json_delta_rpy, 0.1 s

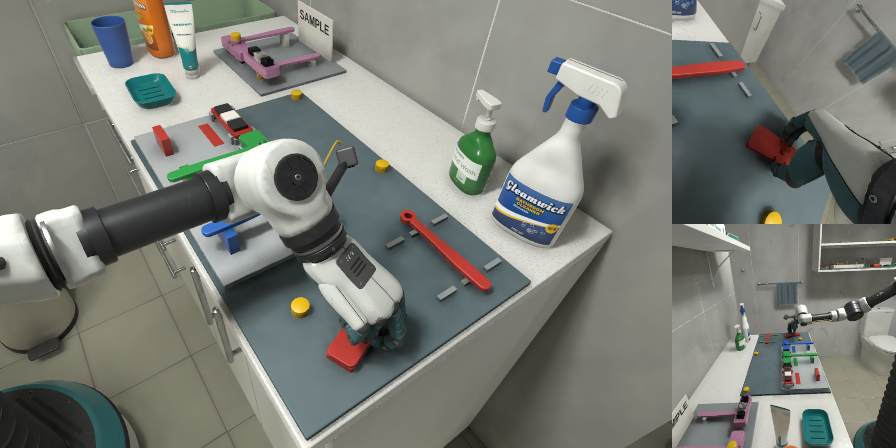R 402 -706 25, 0 0 -100, -8 -100 0, 33, tips 15 24 124, 23 72 125, 5 71 125, -10 41 58, -21 41 53. Base. Camera 131 -788 485, 63 30 -71, 46 -89 4

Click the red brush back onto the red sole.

{"arm": {"position": {"x": 2.7, "y": 5.4, "z": 4.9}, "rotation": {"roll": 0.1, "pitch": 0.0, "yaw": 0.5}, "grip": 0.19, "little": {"little_x": -0.3, "little_y": 0.8, "little_z": -1.8}}}
